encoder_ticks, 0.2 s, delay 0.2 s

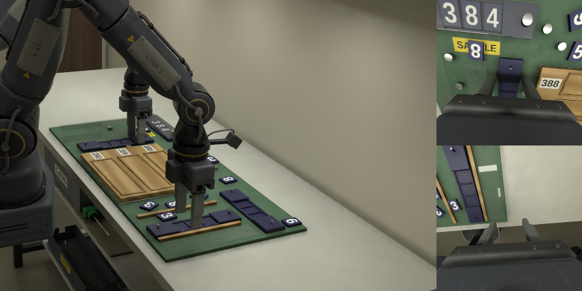R joints 18 15 -12 114 -21 43 -15, 350 -395 106, 0 0 -100, 0 -100 0, 56. L joints -5 45 -12 96 -18 40 12, 497 220 29, 0 0 -100, 1 -100 0, 56. Torso joints 469. Base. Camera -213 -1474 726, 46 81 -36, 88 -48 6
2253,2217,1907,3347,1808,2538,1875,56,1986,2561,1917,3140,1840,2502,2184,56,469,0,0,2048

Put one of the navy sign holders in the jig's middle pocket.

2253,2217,1907,3347,1808,2538,1875,56,1986,2564,1917,3138,1839,2500,2184,16,469,0,0,2048
